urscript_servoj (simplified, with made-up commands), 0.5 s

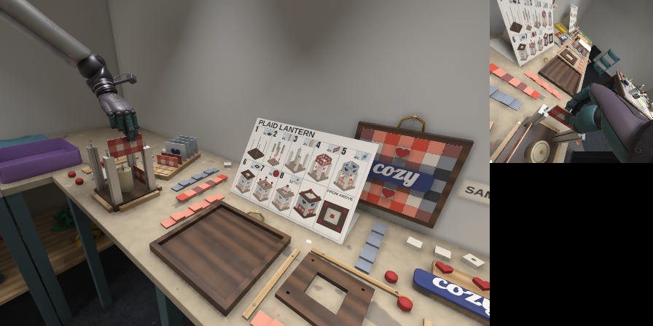R joints -52 41 -33 98 -21 61 121, 496 86 228, 2 -8 -100, 10 -99 8, 0, tips 15 40 124, 24 54 125, 6 53 125, -10 43 55, -22 42 51. Torso joints 777. Base. Camera 239 -646 466, 67 62 -41, 69 -72 4
servoj([-0.9030, 0.7186, -0.5691, 1.7145, -0.3730, 1.0615, 2.1150])
rq_move(255)
set_thumb([0.015, 0.040, 0.124])
set_index([0.024, 0.054, 0.125])
set_middle([0.006, 0.053, 0.125])
set_ring([-0.010, 0.043, 0.055])
set_little([-0.022, 0.042, 0.051])
set_torso([0.777])
set_base([0.000, 0.000, 0.0000])

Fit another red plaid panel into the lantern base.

servoj([-0.7414, 0.7733, -0.4652, 1.7466, -0.2405, 0.8555, 2.0109])
set_thumb([0.015, 0.050, 0.120])
set_index([0.023, 0.048, 0.123])
set_middle([0.006, 0.047, 0.122])
set_little([-0.021, 0.042, 0.051])
